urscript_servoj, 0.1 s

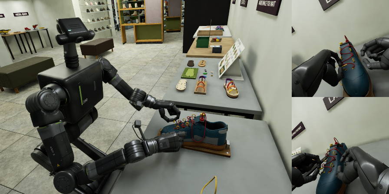R joints 29 20 -18 103 60 -36 31, 577 -54 91, 22 91 -36, 93 -10 34, 4, tips 18 33 106, 18 61 108, 6 43 74, -10 40 66, -21 39 59. L joints 45 11 -48 117 -18 -88 64, 552 25 95, 55 -15 -82, -83 -24 -51, 0, tips 18 -39 106, 21 -52 108, 6 -45 62, -10 -42 56, -22 -42 51. Torso joints 203. Base. Camera 668 -660 607, -31 82 -47, 94 32 -6
servoj([0.5079, 0.3425, -0.3066, 1.7989, 1.0536, -0.6263, 0.5448]) # right
rq_move(243) # right
set_thumb([0.018, 0.033, 0.106]) # right
set_index([0.018, 0.061, 0.108]) # right
set_middle([0.006, 0.043, 0.074]) # right
set_ring([-0.010, 0.040, 0.066]) # right
set_little([-0.021, 0.039, 0.059]) # right
servoj([0.7778, 0.1940, -0.8394, 2.0454, -0.3133, -1.5364, 1.1175]) # left
rq_move(255) # left
set_thumb([0.018, -0.039, 0.106]) # left
set_index([0.021, -0.052, 0.108]) # left
set_middle([0.006, -0.045, 0.062]) # left
set_ring([-0.010, -0.042, 0.056]) # left
set_little([-0.022, -0.042, 0.051]) # left
set_torso([0.203])
set_base([0.000, 0.000, 0.0000])

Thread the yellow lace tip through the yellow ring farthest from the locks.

servoj([0.5071, 0.3428, -0.3069, 1.7984, 1.0552, -0.6251, 0.5431]) # right
rq_move(242) # right
set_middle([0.006, 0.044, 0.074]) # right
servoj([0.8076, 0.1581, -0.8564, 1.9804, -0.3195, -1.5225, 1.1354]) # left
set_thumb([0.018, -0.046, 0.103]) # left
set_index([0.021, -0.046, 0.104]) # left
set_little([-0.021, -0.042, 0.050]) # left
set_base([0.000, 0.000, -0.0001])
